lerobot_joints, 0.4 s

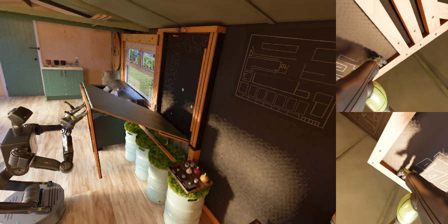R joints 70 22 -45 120 -49 -58 -114, 437 -120 1200, -7 -2 100, 100 1 7, 96, tips 15 -36 106, 21 129 107, 1 133 107, -13 130 104, -30 124 85. L joints 74 22 -50 119 -48 -62 -113, 439 108 1202, -5 3 100, -100 1 -5, 96, tips 15 36 106, 21 -130 107, 2 -132 108, -13 -131 105, -31 -125 83. Torso joints 139. Base. Camera 401 -1579 1761, 49 79 -37, 87 -49 11
{"right_j1.pos": 70.3, "right_j2.pos": 21.8, "right_j3.pos": -45.4, "right_j4.pos": 119.7, "right_j5.pos": -49.3, "right_j6.pos": -57.9, "right_j7.pos": -114.1, "right_grip.pos": 100, "right_thumb_x.pos": 14.9, "right_thumb_y.pos": -36.2, "right_thumb_z.pos": 106.4, "right_index_x.pos": 21.1, "right_index_y.pos": 129.4, "right_index_z.pos": 107.0, "right_middle_x.pos": 0.9, "right_middle_y.pos": 132.5, "right_middle_z.pos": 107.1, "right_ring_x.pos": -12.6, "right_ring_y.pos": 130.5, "right_ring_z.pos": 104.1, "right_little_x.pos": -30.3, "right_little_y.pos": 123.9, "right_little_z.pos": 84.9, "left_j1.pos": 74.0, "left_j2.pos": 21.9, "left_j3.pos": -49.5, "left_j4.pos": 119.0, "left_j5.pos": -47.7, "left_j6.pos": -62.2, "left_j7.pos": -113.1, "left_grip.pos": 100, "left_thumb_x.pos": 15.0, "left_thumb_y.pos": 36.4, "left_thumb_z.pos": 105.8, "left_index_x.pos": 20.7, "left_index_y.pos": -129.9, "left_index_z.pos": 107.1, "left_middle_x.pos": 2.1, "left_middle_y.pos": -131.6, "left_middle_z.pos": 107.6, "left_ring_x.pos": -12.6, "left_ring_y.pos": -130.6, "left_ring_z.pos": 104.6, "left_little_x.pos": -30.8, "left_little_y.pos": -125.4, "left_little_z.pos": 82.7, "t1.pos": 139.5, "forward.pos": 0.0, "left.pos": 0.0, "turn_left.pos": 0.0}

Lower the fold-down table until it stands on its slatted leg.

{"right_j1.pos": 61.5, "right_j2.pos": 22.8, "right_j3.pos": -46.6, "right_j4.pos": 122.8, "right_j5.pos": -65.7, "right_j6.pos": -57.0, "right_j7.pos": -104.8, "right_grip.pos": 100, "right_thumb_x.pos": 15.4, "right_thumb_y.pos": -36.2, "right_thumb_z.pos": 106.3, "right_index_x.pos": 21.0, "right_index_y.pos": 129.4, "right_index_z.pos": 107.0, "right_middle_x.pos": 7.6, "right_middle_y.pos": 121.3, "right_middle_z.pos": 115.1, "right_ring_x.pos": -12.6, "right_ring_y.pos": 130.7, "right_ring_z.pos": 104.0, "right_little_x.pos": -30.6, "right_little_y.pos": 124.3, "right_little_z.pos": 84.5, "left_j1.pos": 67.0, "left_j2.pos": 23.4, "left_j3.pos": -52.1, "left_j4.pos": 122.5, "left_j5.pos": -63.6, "left_j6.pos": -62.6, "left_j7.pos": -104.7, "left_grip.pos": 100, "left_thumb_x.pos": 15.1, "left_thumb_y.pos": 36.3, "left_thumb_z.pos": 106.4, "left_index_x.pos": 20.6, "left_index_y.pos": -129.7, "left_index_z.pos": 107.2, "left_middle_x.pos": 5.8, "left_middle_y.pos": -107.0, "left_middle_z.pos": 117.7, "left_ring_x.pos": -12.5, "left_ring_y.pos": -130.7, "left_ring_z.pos": 104.5, "left_little_x.pos": -30.6, "left_little_y.pos": -124.8, "left_little_z.pos": 83.3, "t1.pos": 139.5, "forward.pos": -0.1, "left.pos": 0.0, "turn_left.pos": 0.0}
